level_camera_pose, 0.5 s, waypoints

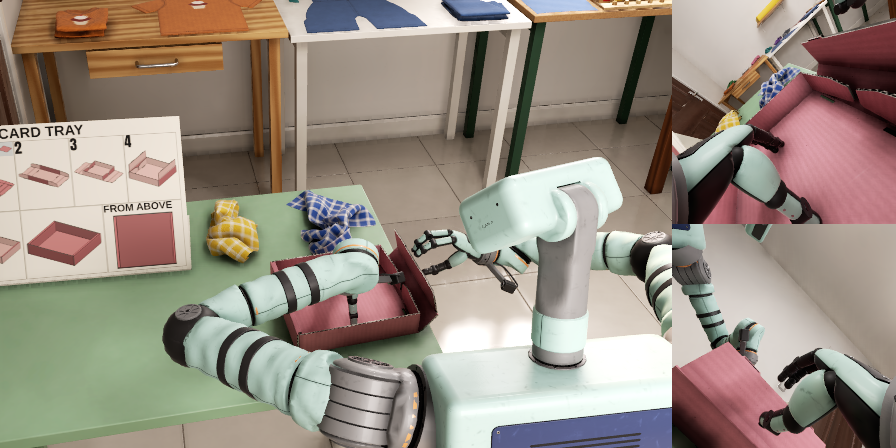R 188 887 1161, -89 38 -25, -37 -92 -11, 42, tips 12 12 105, 18 66 106, 3 66 105. L 43 958 1114, 6 100 5, 34 2 -94, 81, tips 13 11 103, 18 -88 105, 3 -90 105. Base. Camera 972, 2 57 82, 100 -3 0
R547722540411538475463408489042t500500500i500500500m500500500 L511739528506600505534502406081t500500500i500500500m500500500 B500500500

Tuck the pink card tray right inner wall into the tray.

R548723541412539474462408489041t500501500 L511742528508600501535498406072i500499499m500511503
